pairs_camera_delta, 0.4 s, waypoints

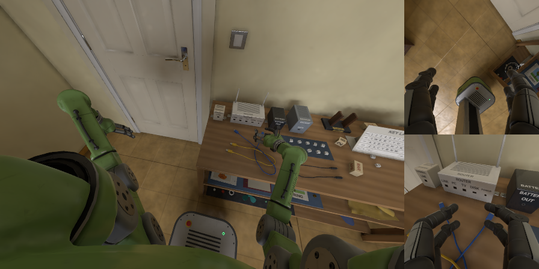R 347 -10 790, -15 -39 91, 98 -14 10, 47, tips 18 -32 147, 18 32 147, -18 32 146, -18 -31 146. L -417 29 658, 2 54 84, 85 -45 27, 126, tips 18 74 147, 18 -74 147, -18 -74 147, -18 74 147. Base. Camera 708, 0 -60 -80

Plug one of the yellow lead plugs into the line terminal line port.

R: position x=-102 y=+37 z=-33 rotation rx=-2.4 ry=-16.6 rz=-23.6 index index_x=+0 index_y=+0 index_z=+0 middle middle_x=+0 middle_y=+0 middle_z=+0 ring ring_x=+0 ring_y=+0 ring_z=+0 | L: position x=+0 y=+0 z=+0 | base forward=+0 left=+0 turn_left=+0.0
